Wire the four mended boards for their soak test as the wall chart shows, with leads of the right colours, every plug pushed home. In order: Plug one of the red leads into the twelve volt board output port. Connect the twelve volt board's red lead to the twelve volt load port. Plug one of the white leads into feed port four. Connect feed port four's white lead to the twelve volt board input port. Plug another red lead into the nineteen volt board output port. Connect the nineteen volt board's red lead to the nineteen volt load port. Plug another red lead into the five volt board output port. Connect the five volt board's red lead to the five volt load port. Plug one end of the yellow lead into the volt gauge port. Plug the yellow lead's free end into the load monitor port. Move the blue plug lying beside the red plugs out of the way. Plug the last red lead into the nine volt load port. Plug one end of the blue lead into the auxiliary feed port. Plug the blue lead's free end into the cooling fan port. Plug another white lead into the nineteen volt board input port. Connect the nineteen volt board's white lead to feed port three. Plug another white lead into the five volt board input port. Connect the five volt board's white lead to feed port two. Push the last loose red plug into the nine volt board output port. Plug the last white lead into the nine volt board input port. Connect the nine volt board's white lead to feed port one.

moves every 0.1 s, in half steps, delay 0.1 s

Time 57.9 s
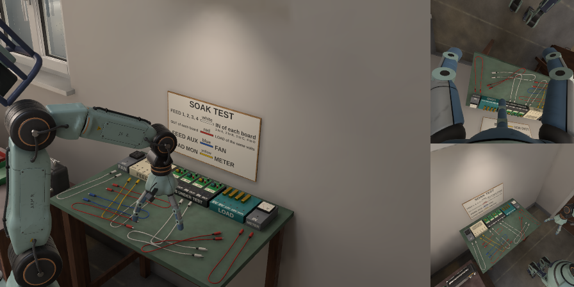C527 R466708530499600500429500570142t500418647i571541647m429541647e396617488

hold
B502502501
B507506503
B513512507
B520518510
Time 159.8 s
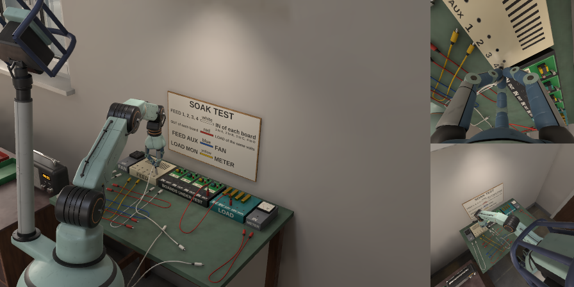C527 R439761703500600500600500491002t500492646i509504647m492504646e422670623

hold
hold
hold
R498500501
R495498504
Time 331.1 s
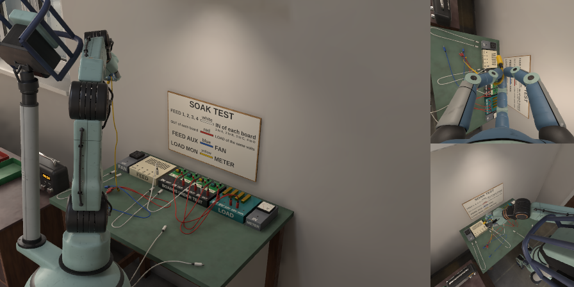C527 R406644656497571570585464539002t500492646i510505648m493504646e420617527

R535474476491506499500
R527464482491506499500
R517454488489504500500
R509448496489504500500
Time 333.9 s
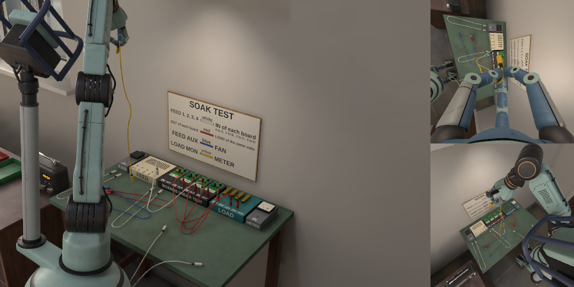C527 R417608648504587550589475537002t500492646i510505648m493504646e414622563

hold
hold
hold
hold
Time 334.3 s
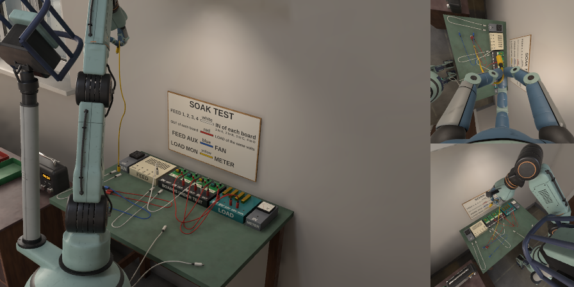C527 R417608648504587550589475537002t500492646i510505648m493504646e414622563

hold
hold
hold
hold
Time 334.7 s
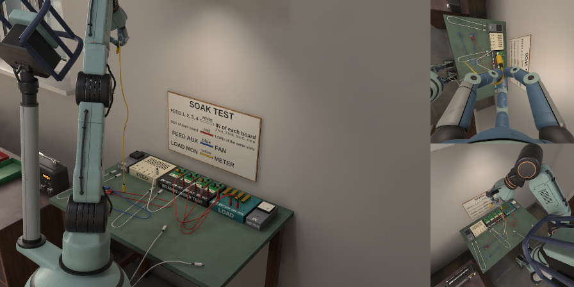C527 R417608648504587550589475537002t500492646i510505648m493504646e414622563

hold
hold
hold
hold
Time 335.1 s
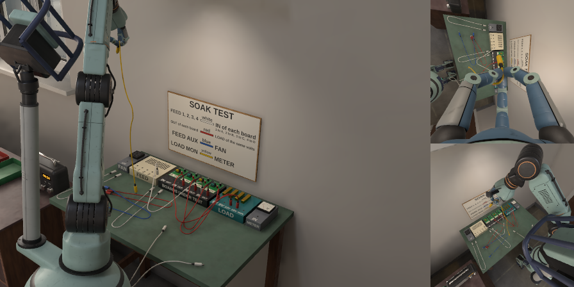C527 R417608648504587550589475537002t500492646i510505648m493504646e414622563

hold
hold
hold
hold
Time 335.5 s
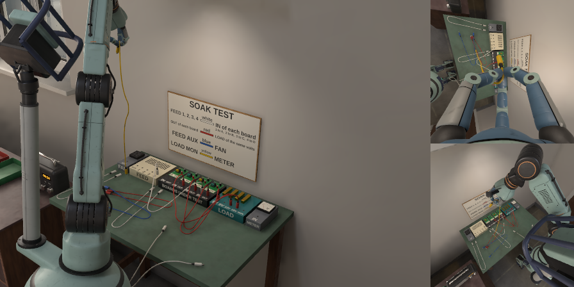C527 R417608648504587550589475537002t500492646i510505648m493504646e414622563

hold
hold
hold
hold
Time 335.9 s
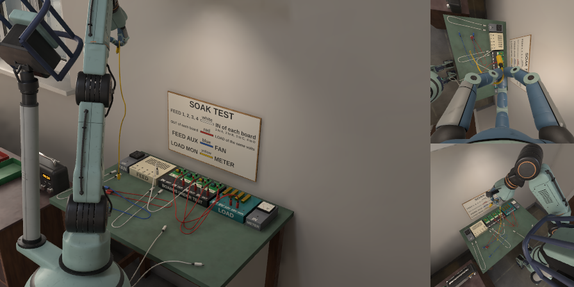C527 R417608648504587550589475537002t500492646i510505648m493504646e414622563

hold
hold
hold
hold
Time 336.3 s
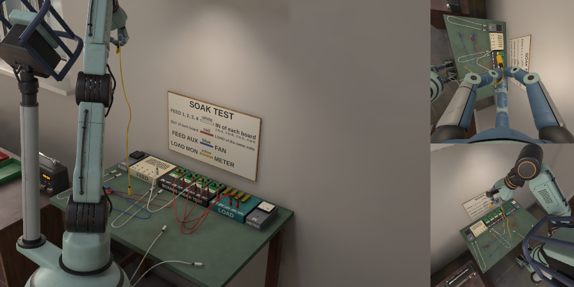C527 R417608648504587550589475537002t500492646i510505648m493504646e414622563

hold
hold
hold
hold
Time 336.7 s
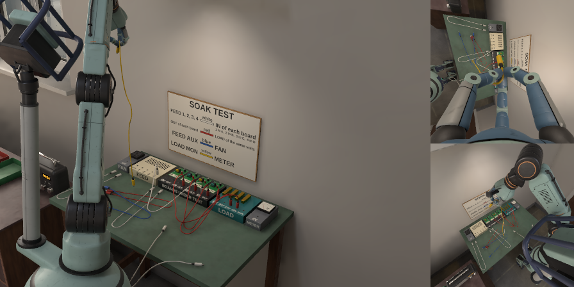C527 R417608648504587550589475537002t500492646i510505648m493504646e414622563

hold
hold
hold
hold
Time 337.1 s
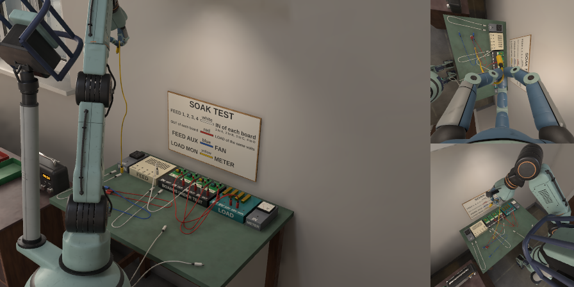C527 R417608648504587550589475537002t500492646i510505648m493504646e414622563

hold
hold
hold
hold
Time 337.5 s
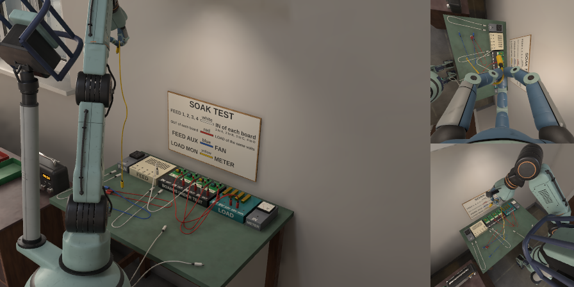C527 R417608648504587550589475537002t500492646i510505648m493504646e414622563

hold
hold
hold
hold
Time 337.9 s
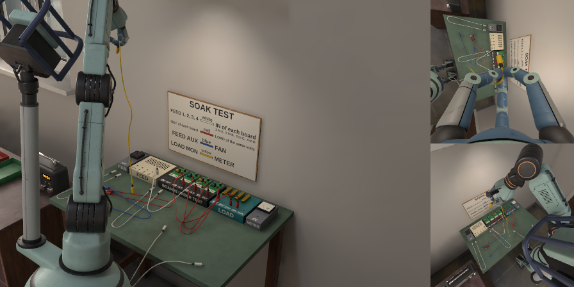C527 R417608648504587550589475537002t500492646i510505648m493504646e414622563

hold
hold
hold
hold
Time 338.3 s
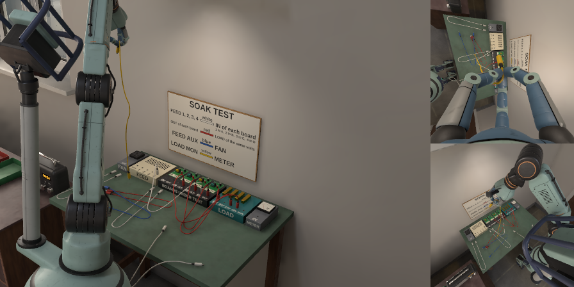C527 R417608648504587550589475537002t500492646i510505648m493504646e414622563

hold
hold
hold
hold
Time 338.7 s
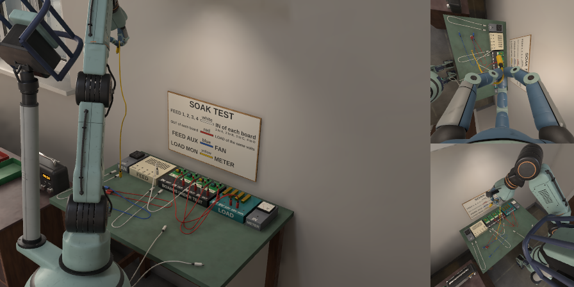C527 R417608648504587550589475537002t500492646i510505648m493504646e414622563

hold
hold
hold
hold
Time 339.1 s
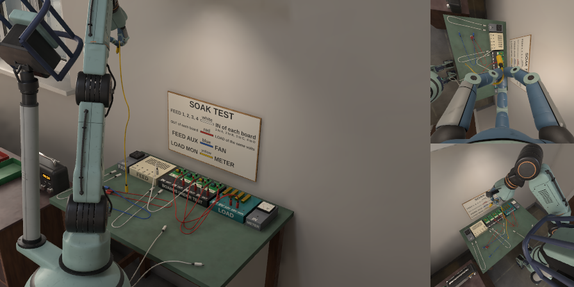C527 R417608648504587550589475537002t500492646i510505648m493504646e414622563

hold
hold
hold
hold
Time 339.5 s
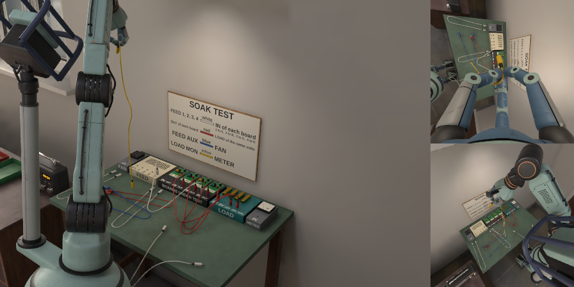C527 R417608648504587550589475537002t500492646i510505648m493504646e414622563

hold
hold
hold
hold
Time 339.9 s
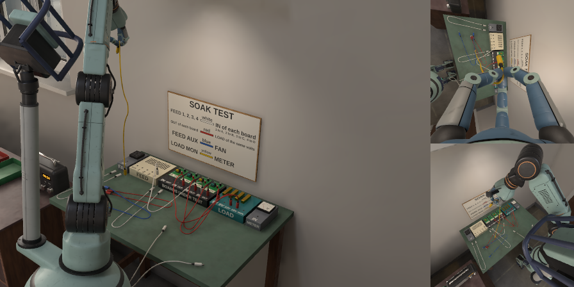C527 R417608648504587550589475537002t500492646i510505648m493504646e414622563

hold
hold
hold
hold
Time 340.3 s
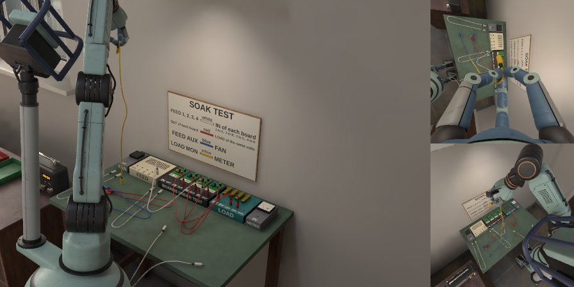C527 R417608648504587550589475537002t500492646i510505648m493504646e414622563

hold
hold
hold
hold
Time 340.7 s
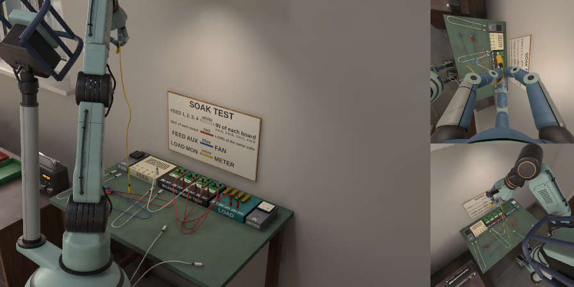C527 R417608648504587550589475537002t500492646i510505648m493504646e414622563

hold
hold
hold
hold
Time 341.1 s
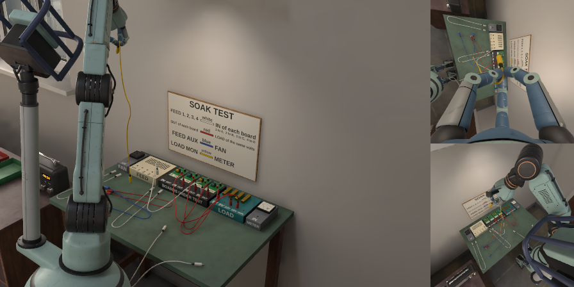C527 R417608648504587550589475537002t500492646i510505648m493504646e414622563

hold
hold
hold
hold
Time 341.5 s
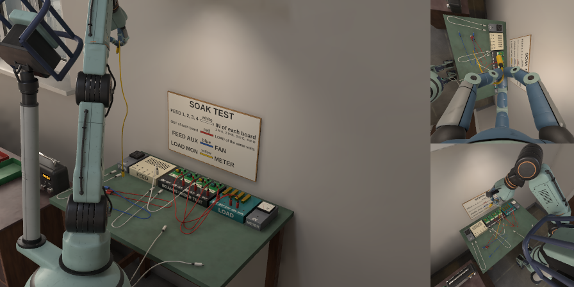C527 R417608648504587550589475537002t500492646i510505648m493504646e414622563

hold
hold
hold
hold
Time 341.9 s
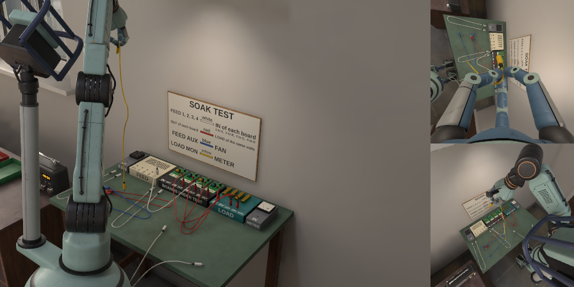C527 R417608648504587550589475537002t500492646i510505648m493504646e414622563

hold
hold
hold
hold
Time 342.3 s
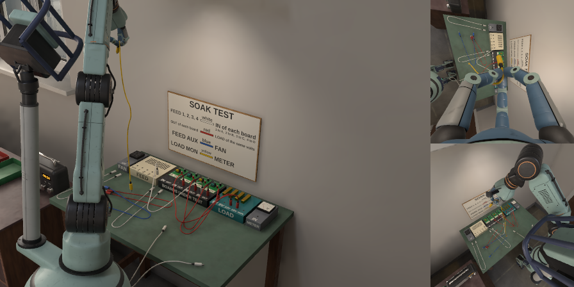C527 R417608648504587550589475537002t500492646i510505648m493504646e414622563

hold
hold
hold
hold
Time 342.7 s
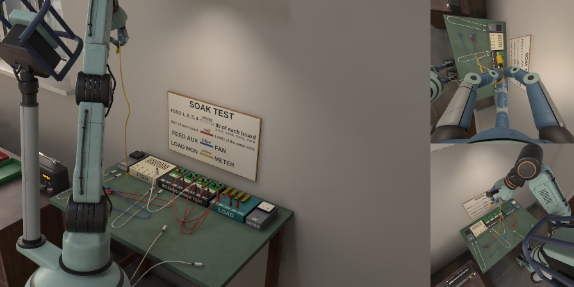C527 R417608648504587550589475537002t500492646i510505648m493504646e414622563

hold
hold
hold
hold
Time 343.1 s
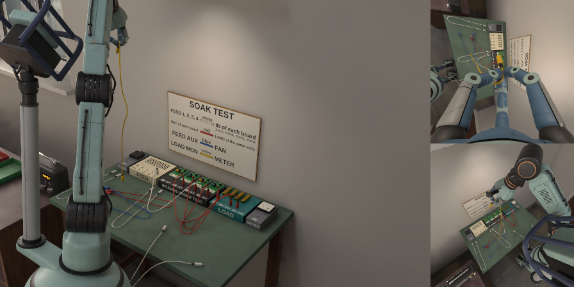C527 R417608648504587550589475537002t500492646i510505648m493504646e414622563

hold
hold
hold
hold
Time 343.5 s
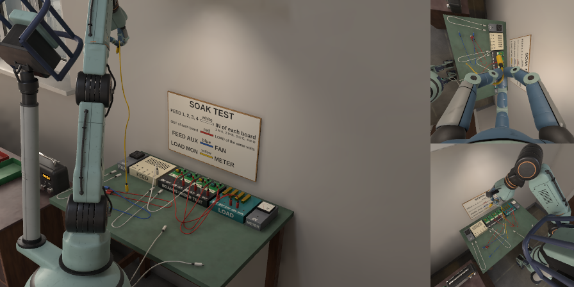C527 R417608648504587550589475537002t500492646i510505648m493504646e414622563

hold
hold
hold
hold
